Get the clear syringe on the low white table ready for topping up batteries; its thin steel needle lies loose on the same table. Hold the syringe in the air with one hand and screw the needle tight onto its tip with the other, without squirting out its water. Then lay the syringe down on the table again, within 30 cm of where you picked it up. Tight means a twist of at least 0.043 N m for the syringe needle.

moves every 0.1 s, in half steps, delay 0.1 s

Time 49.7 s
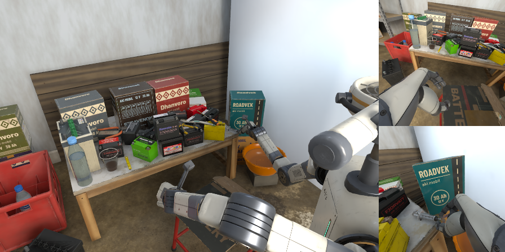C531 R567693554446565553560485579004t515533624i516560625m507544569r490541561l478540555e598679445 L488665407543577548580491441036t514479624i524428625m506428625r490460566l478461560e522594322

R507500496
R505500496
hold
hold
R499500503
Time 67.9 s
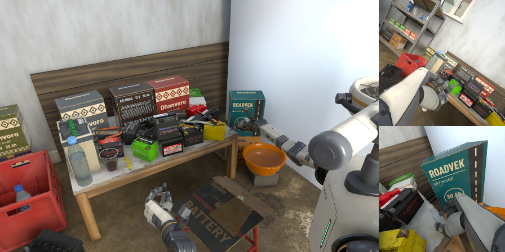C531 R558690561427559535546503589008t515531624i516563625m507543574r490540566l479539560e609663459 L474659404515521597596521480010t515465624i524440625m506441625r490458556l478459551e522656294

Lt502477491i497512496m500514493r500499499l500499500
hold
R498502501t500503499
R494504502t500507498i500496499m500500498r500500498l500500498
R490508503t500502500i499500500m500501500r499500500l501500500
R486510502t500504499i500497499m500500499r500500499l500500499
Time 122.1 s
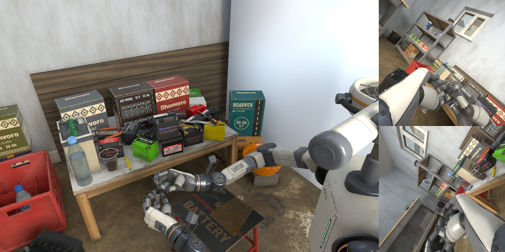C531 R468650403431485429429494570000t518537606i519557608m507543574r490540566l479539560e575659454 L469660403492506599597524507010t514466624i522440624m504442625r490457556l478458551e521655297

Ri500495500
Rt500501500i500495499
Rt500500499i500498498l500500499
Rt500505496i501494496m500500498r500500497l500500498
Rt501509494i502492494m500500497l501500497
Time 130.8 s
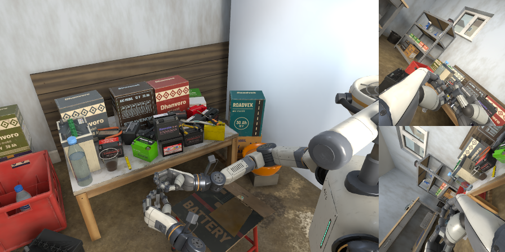C531 R468650404431485429429494570000t518537605i520552607m507543572r490540563l479539557e575659454 L469660404492506599597524507010t514466624i522440624m504442625r490457556l478458551e521655297

Rt501509496i501492495m500500497l500500498
Ri499492495m500500497r500500497l501501498
Rt500510495i498491495m500500497r500500497l501501498
Ri499491494m500500497l500501498
R496502501500504500500t502512493i501488492m500500497r500501497l500500498 L498502501500496500500
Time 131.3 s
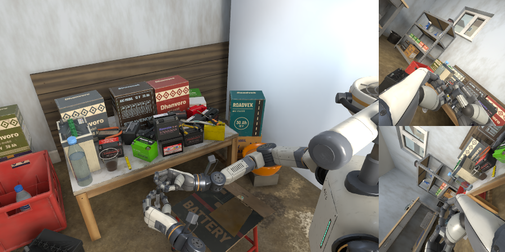C531 R468650404431485429429494570000t517538606i521552607m507543567r490540560l479540554e575659454 L469661404492506599597524507010t514466624i522440624m504442625r490457556l478458551e521655297

R490506501498510501500t502513493l500500498 L492506501502488499500
R484508501497516499500t503514493i502487491m500501498l500501498 L488508502503484501500
R484510501497516499500t502512494i502489492r499501499 L486508502501484502500
R487506500497512499500i502488492m500501499r499502500 L490504501501488502500
Rt503513493i503488491 L496502499500494500500
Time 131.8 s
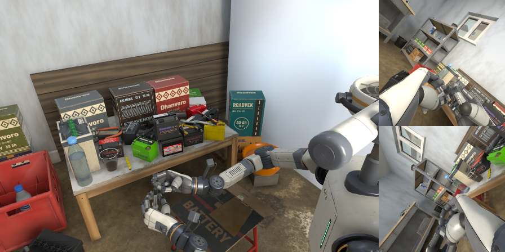C531 R465651404425484436436496577000t517538606i519551608m507544564r490541556l478541551e572660451 L466662404482505598596524516010t514466624i522440624m504442625r490457556l478458551e521657300

R500502500500502500500t502510495i502490493l500500501
Rt502507497i501493495m500500501r500500501
Rt502503499i501496497m500500503r500499502l501499502
Rt501502500i501498499m500500501r500500501l500500501 Lt500476491i499510497m502514493
Rt500501500i500499500m500500499r500500499l500500499
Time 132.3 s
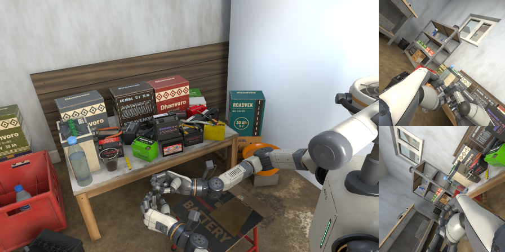C531 R464651404423484438438496579000t517538606i519552608m507544564r490542558l478541552e572661450 L466662404479505598595524519010t514466624i522440624m504442625r490457556l478458551e521657300

Rt500498500i500502500
Rt499496500i499504500 Lm499512494
Rt499493500i498510500m500499502r500500502l500500501 L501500502
Rt499492501i499508500m500500506r500498503l501498503
Rt500493501m500500506r500498506l501498505
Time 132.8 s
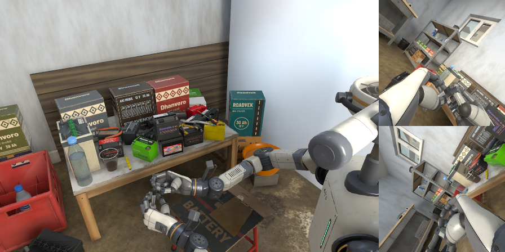C531 R464651404423484438438496579001t517534606i519556608m507544564r490542557l478541551e572661450 L465662404479505598595524519010t514466624i522440625m508441625r490457556l478458551e521657300

Rt501500500m500500506r500500504l500499503
Rt501504500m500499505r500500504l500500502
Rl500500502
Rt500502500m500500503r500500502 Lt502477491i499508497
Rr500500502
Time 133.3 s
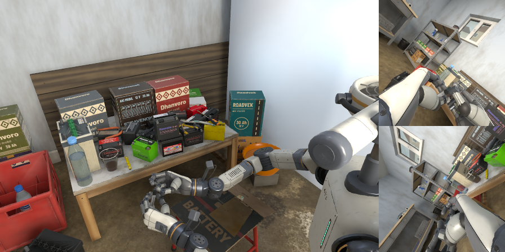C531 R464651404423484438438496579005t518532607i518561608m507543573r490541564l478539556e572661450 L465662404479505598595524519010t513466624i522441625m508441625r490457556l478458551e521657300

Rl501500502
R502498499500496500500 L504498499500504500500
R508494499503490501500 L508494498500510500500
R516490499503482501500 L514490498497516499500t503476491m498514493
R523488499503476501500 L518488496497522499500
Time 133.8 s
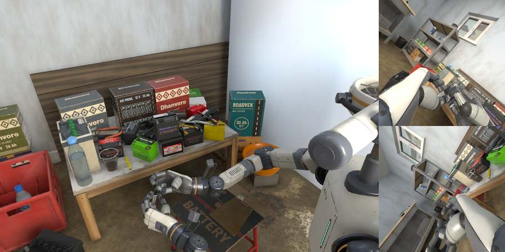C531 R465650404426485434434495575005t518532607i518562608m507543574r490541566l479539559e573661451 L467662404484505599596524514010t513466624i523441625m508441625r490457556l478458551e521657299

R525488498504474501500 L520486498497526499500
R525488498505472503500 L522486497496528499500
R523488499503474503500 L520488498496524499500
R516494499503482501500e518508505 L514492498497518499500
R511496501502490499500e509504501 L508496498499512498500
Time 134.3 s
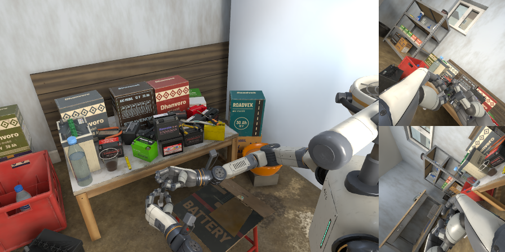C531 R472647403444486418419492558005t518532607i518562608m507543574r490541566l479539559e579660455 L473658403507508599597523491010t514466624i523440625m507441625r490457556l478458551e521655294

Re504504501 Lt503477491i499509497e501498496
R502500499500498500500
L500498500
hold
hold
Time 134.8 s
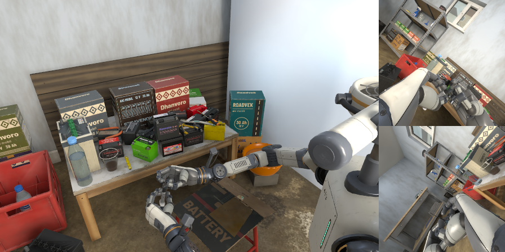C531 R474647403447487416417492555005t518532607i518562608m507543574r490541566l479539559e581661455 L474658403511508599597522488010t514466624i523440625m507441625r490457556l478458551e522655293

Rt500505500i501495500
R502500499 Lt504476491
Ri500495500
R502500499t500497500i500495500
Ri500495500
Rt500499499i501498499
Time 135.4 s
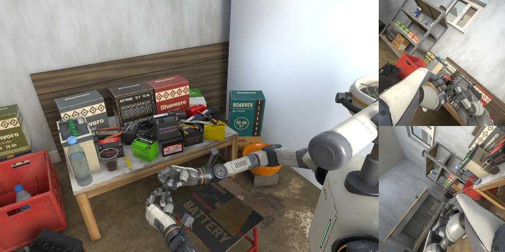C531 R474647403446487417417492555000t518535607i519555609m507543574r490541566l479539559e581661456 L474658403511508599597522488010t516465624i523440625m507441625r490457556l478458551e522655293

Rt500505497i501496496m500500498r500500498l500500499
Rt501510495i502493494m500500497r500500497l500500497
Rt501510495i502492494m500500497r500500497l501500497
Rt500505498i501493497m500500497r500500497 L500500500
Rm500500497r500500497l501501498
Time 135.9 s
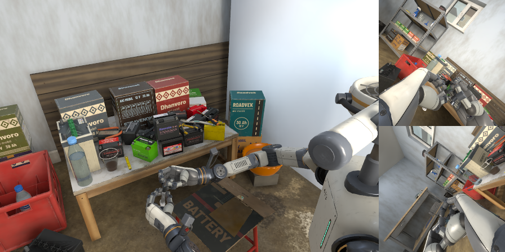C531 R474647403447487416417492555000t519538605i524552606m507544571r490540563l479539556e581661456 L474658403510508599597522488010t515466624i523440625m507441625r490457556l478458551e522655293

Rt500506497i497494497m500500497l500500498
Rt501506497i499495497m500500497r500500497l500500498
Rt501505498i499496497m500500497l500500498 Lt504473488i498511496m498516491
R496502499500504500500t502506497i500494496m500500497r500501497l500501498 L496500501500496500500t504470486i498513495m498518490
R491506499498510501500m500500497l500501498 L492502501500490500500t504469486
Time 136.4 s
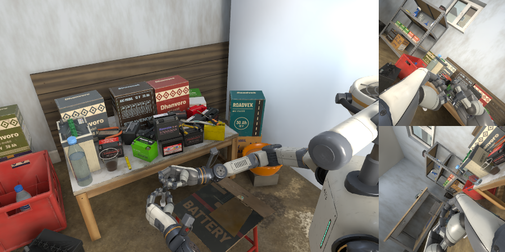C531 R474647403446486417417492555000t517538605i519552607m507544567r490540559l479540553e581661456 L474658403510508599597522488010t515465624i523440625m508441625r490457556l478458551e522655293

R486508502497516499500m500500497r500501498 L488504502503484501500
R484512501497518499500t502508496i502492495m500501498r500501498l500501499 L484508503504482501500t503469485
R482512502497520499500t502510495i502490493l500501499 L484508501504482501500
R482512502496520499500t502511494i503489492r499501499 L484508501503482501500
R482512502496520499500t502513493i503487491r499501499 L484508503503480501500
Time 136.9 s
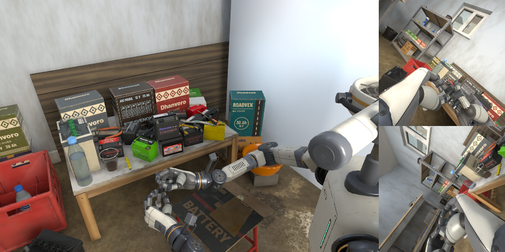C531 R469649403434485426426493567000t518538605i519552607m507544563r490542556l478541551e577659455 L470660403496506600597523503009t516465624i523440625m510441625r490457556l478458551e520654295

R482512502497520497500t502514492i503486490 L484510503503480501500
R482510502497520497500t502515491i503485488 L486508502504480501500
R482510502496520499500 L486508502504482501500
R482512502496520499500 L484508503504482501500
R482510504497522499500 L484508503503480501500
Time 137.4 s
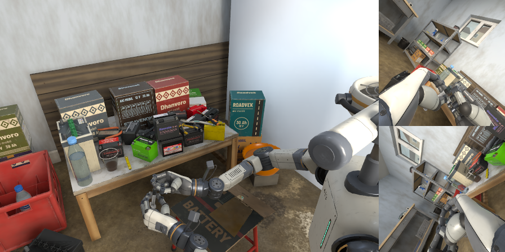C531 R464651404422483440439497579000t518538605i520551607m507545563r490543556l478542551e572661450 L465663404478503597595523521009t516465624i523440625m510441625r490457556l478458551e520657301

R482510504497522499500 L485508501503480501500
R482510502497520499500e477508474 L485508501504480501500
R484510503497518499500e479506475 L486508502504484501500t504469486m495519490
R486508502498516501500e484506478 L490506503503486501500
L494502500
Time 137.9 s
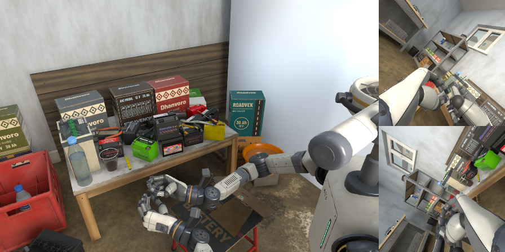C531 R459653405413482455454500589000t518538605i520552607m507545563r490543556l478542551e566664443 L460665405462499593590523537009t516465624i523440625m510441625r490457556l478458551e521661308

hold
L500498500
hold
hold
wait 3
Li499511496m495519489
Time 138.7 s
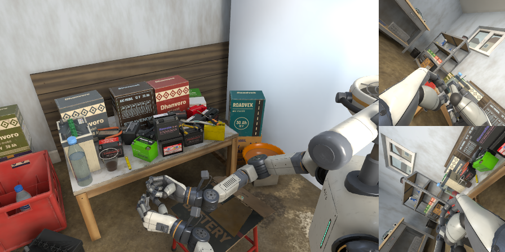C531 R458654405412482457456500590000t518538605i520551607m507545563r490543556l478542551e565664442 L460665405460499592589523539009t517466624i523440625m510442625r490457556l478458551e522661309

hold
hold
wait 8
R501502502500504500500
R501502502497506499500t503518489i504482484
R500502500497510499500
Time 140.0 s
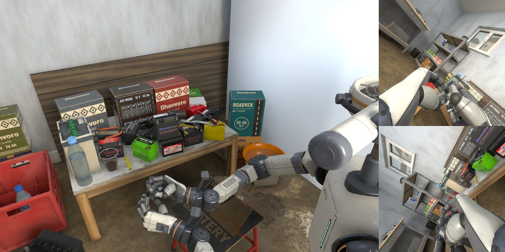C531 R458654405411482458458500591000t518538605i520551607m507545563r490543556l478542551e564664441 L460665405460499592589523539010t516465624i524440625m508441625r490457556l478458551e522661309

R500500500497514499500t503519488
R500502500497514499500
R501502502498514501500
R501502502498516501500
R500502500497516499500
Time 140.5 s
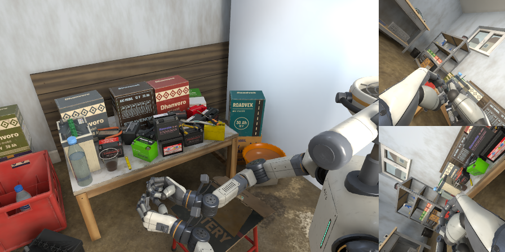C531 R458654405407482469468503595000t518539605i519552607m507545563r490543556l478542551e562666437 L460665405460499592589523539010t516465624i524440625m508441625r490457556l478458551e522661309

R500502500497516499500
R501502502497514499500
hold
R501502502
R501502502500502500500
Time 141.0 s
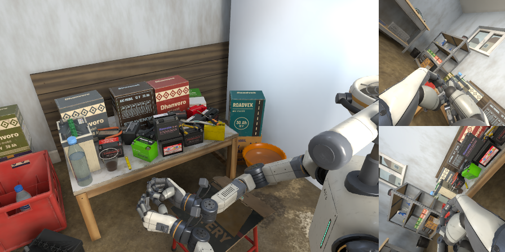C531 R458654406404482479478505597000t518539605i519552607m507545563r490543556l478542551e560667432 L460665405460499592589523539010t517465624i524440625m508441625r490457556l478458551e522661309

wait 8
Rt503519489i505481483
hold
hold
hold
R500502500498506501500
R502502499497512499500
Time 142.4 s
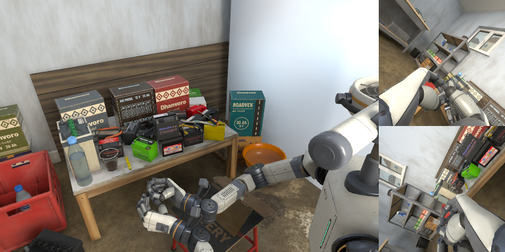C531 R458654406404482480479505598000t518539605i519552607m507545563r490543556l478542551e560667432 L460665405460499592589523539010t517465624i524440625m508441625r490457556l478458551e522661309

R503502501497514499500
R501502502497514499500
hold
hold
hold
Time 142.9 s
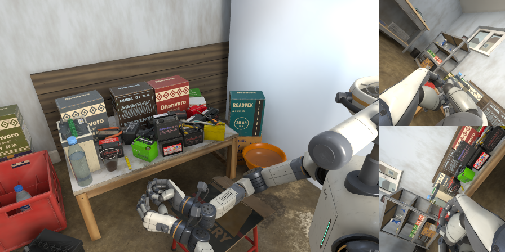C531 R458654406402482490488507599000t518539605i519552607m507545563r490543556l478542551e558668427 L460665405460499592589523539010t517465624i524440625m508441625r490457556l478458551e522661309

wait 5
Rt503515492i504484486
Rt501506497i502493495
Rt500499500i500501500 Lt505470486
Rt500497500i499503500
Rt499495501i497505500
Rt499493501i498509500m500499504r500498503l500499501 L500500500
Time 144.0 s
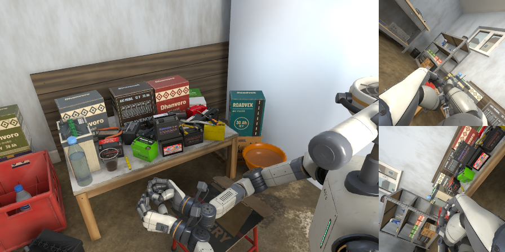C531 R458654406402483490489507599000t518536605i520554608m507545563r490543556l478542551e558668427 L460665405460499592589523539010t518466624i524440625m508442625r490457556l478458551e522661309

Rt499496501i498509500m500499507r500498506l501498505
Rt499500500i498508500m500498507r500499504l500499504
Ri500502500m499500506r500501506l500499503
Rt500501500i500498500m499500504r500500507l501498503
Rm500501503r500499508l501498503
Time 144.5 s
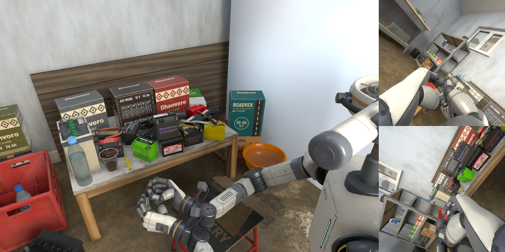C531 R458654406402483490489507599005t517533606i518563608m506543572r490541562l478540555e558668427 L460665404460499592589523539009t518465624i524440625m508442625r490457556l478458551e522661309

Rr500499506
Rl500500501 Lt502470486
Rl500501501
hold
Rl500501501
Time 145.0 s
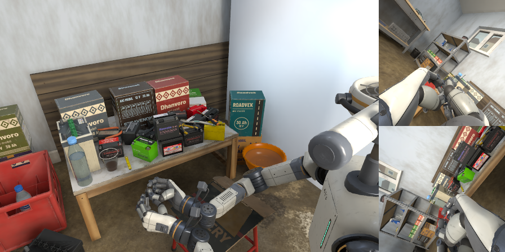C531 R458654406402483490489507599004t517533606i518561608m507544574r490540568l478539559e558668428 L460665404460499592589523539009t517465624i524440625m508442625r490457556l478458551e522661309

Rr501500500
hold
Rr500500499
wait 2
Rr500499499
hold
Rr500499499
R499498498501494502500
R502498499503484501500
R506498504505476503500e522490548
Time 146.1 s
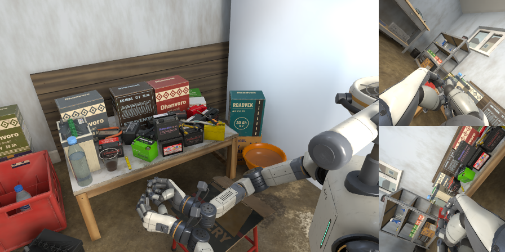C531 R458654406402482488487507599004t517533606i518561608m507544574r490540566l478539559e558668428 L460665404460499592589523539009t517465624i524440625m508442625r490457556l478458551e522661309

R509496510505468503500r499500499
R513494513507464502500r500501500
R517496513508464504500
R518496517507466502500
R516496518505470503500
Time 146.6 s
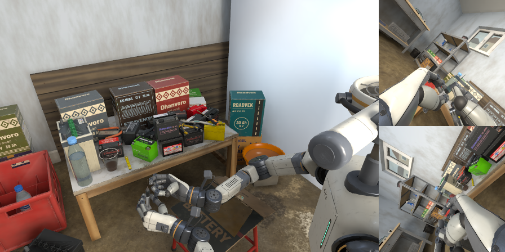C531 R461653407410482460459501591004t517533606i518561608m507544574r490540566l478539559e567665443 L460665405460499592589523539009t518465624i524440625m508442625r490457556l478458551e522661309

R513496513503480501500
hold
R501498502
hold
Lt501470486m497518490
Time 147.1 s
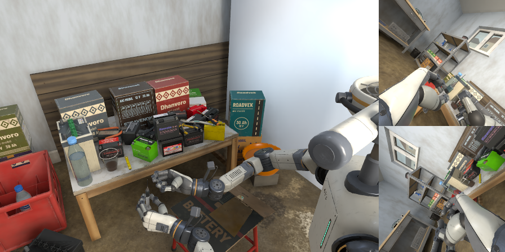C531 R464652409418482446446498584004t517533606i518561608m507544574r490540566l478539559e572662450 L460665405460499592589523539009t518465624i524440625m508442625r490457556l478458551e522661309

hold
Lm498517491
Lm501513493
Lm503511495
hold
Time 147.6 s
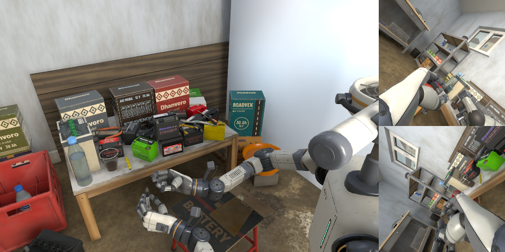C531 R464652409417482446446498584004t517533606i518561608m507544574r490540566l478539559e572662450 L460665405460499592589523539009t517465624i524439625m503442625r490457556l478458551e522661309

Lt501471487m501514493
Lm500517491
hold
hold
Lm496520489
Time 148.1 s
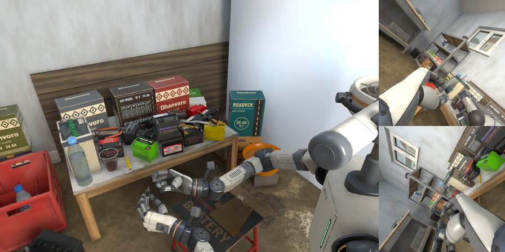C531 R464652409417482447446498584004t517533606i518561608m507544574r490540566l478539559e572662450 L460665405460499592589523539010t517465624i525440625m509441625r490457556l478458551e522661309

hold
hold
Rt500497504i499504506
Rt500485514i497518515
Rt501468518i496534517
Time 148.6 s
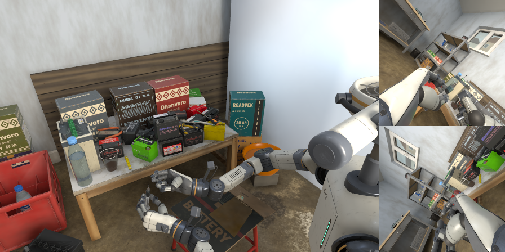C531 R464652409417482446446498584008t517531609i517564612m507544574r490540566l478539559e572662450 L460665405460499592589523539010t517465624i525440625m509441625r490457556l478458551e522661309

Rt499463512i499535509
Rt499471503i501525500
Rt497485499
Rt498493499
hold
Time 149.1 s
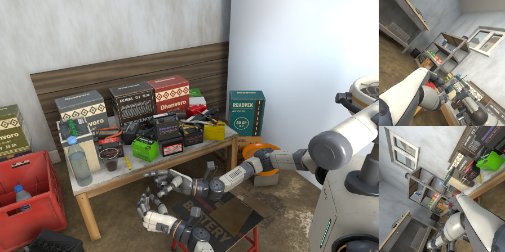C531 R464652409417482447446498584070t516489623i515605624m507544574r490540566l478539559e572662450 L460665405460499592589523539010t517465624i525440625m509441625r490457556l478458551e522661309

hold
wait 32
R513500508503500503500t500514502i499485502 L508496504504504494500t500472488i498511496
R529500518506498504500t500516502i499483502 L515492508508508487500t500474489i498510496m496519489
R540500527508496506500t500514501i500485501 L522490510513512481500
R548502531508496506500t500509500i500490500 L527488512516514478500t500474490i498509497m496518490
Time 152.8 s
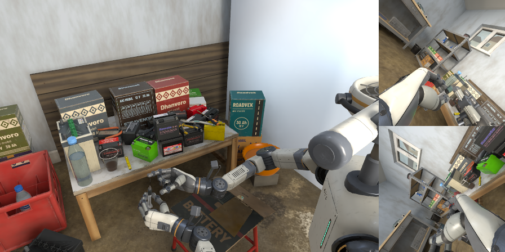C531 R468652412418482445445495584051t515501625i515590626m507544574r490540566l478539559e575662452 L462664406463498593592516536010t517466624i525440625m509442625r490457556l478458551e522661308

R551502534509496508500t500509500i500490500e551484534 L528488514518516477500
R551502534509494508500t500511500i500489500 L528486514518518477500
R553502533511494509500t500509500i500489500 L530486513519518475500t500474489i498507497m495517491
R552504531512494511500t500508500i500495500 L530488513517516475500
R547506527514494512500t500508500i500494500 L530488513517516475500m497515492
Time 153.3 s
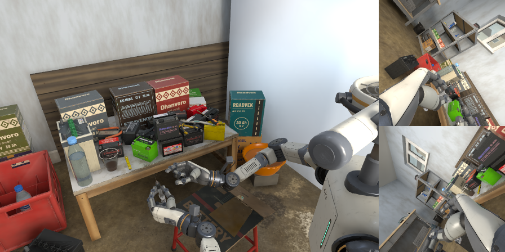C531 R483653421422482440443483580029t515515625i515575626m507544574r490540566l478539559e589658460 L470660409477488597597489522010t517466624i524440625m505442625r490457556l478458551e522661306

R536508520514494512500t500500499i500495499 L527486512518516477500i499509497m502509496
R521512508512494511500t501509498i502485497m500500498r500500498l501500499 L528488514518516477500t499475490i499510497m503508497
R508516498509496508500t500504499i500495499m499500500r500500499l501500500 L528490514516516478500m502510495
R498514492t501513498i501490498m500500499r500500498l500500499 L525490511513514481500m500514493
R493510492t499500501i499507502m500500502r500500501l500500501 L517492507510510486500
